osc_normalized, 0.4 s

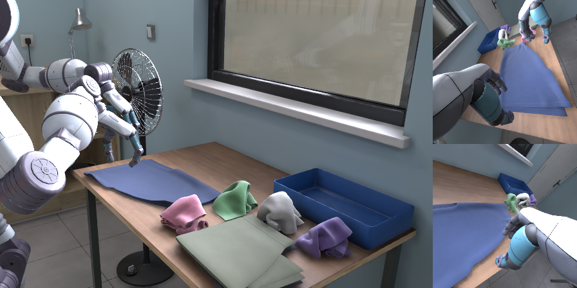R 471 -8 135, -2 0 -100, 93 -36 -2, 59, tips 22 18 153, 30 98 154, 6 98 154. L 457 271 142, -2 1 -100, -81 58 2, 59, tips 21 -19 153, 30 -97 155, 6 -98 155. Base. Camera 528 -1338 619, 18 93 -31, 98 -19 2

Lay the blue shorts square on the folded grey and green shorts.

[-0.024, 0.066, -0.064, -0.013, -0.015, -0.176, -0.01, 0.000, 0.000, 0.000, 0.000, 0.000, 0.000, 0.000, 0.000, 0.000, 0.212, -0.173, -0.033, -0.015, -0.019, -0.147, 0.01, 0.000, 0.000, 0.000, 0.000, 0.000, 0.000, 0.000, 0.000, 0.000, 0.000, 0.000, 0.000]
